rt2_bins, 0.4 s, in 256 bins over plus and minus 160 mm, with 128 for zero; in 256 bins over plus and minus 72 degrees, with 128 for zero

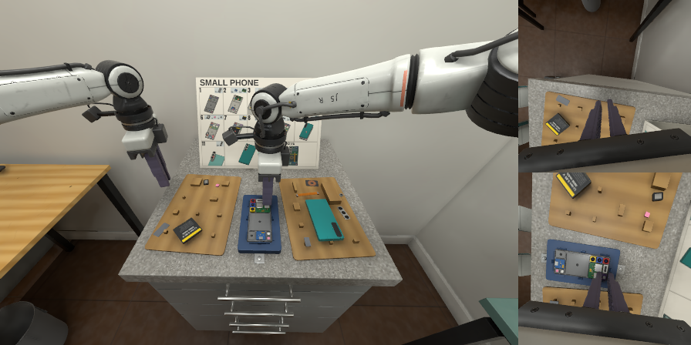R 502 -22 35, 0 0 -100, 100 -1 0, 14. L 541 266 67, 0 0 -100, 97 25 1, 14. Base. Head 0 40. Camera 155 0 418, 76 0 -64, 0 -100 0

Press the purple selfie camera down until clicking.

0 134 127 132 128 127 127 226 128 128 128 128 128 128 226 128 128 128 128 128
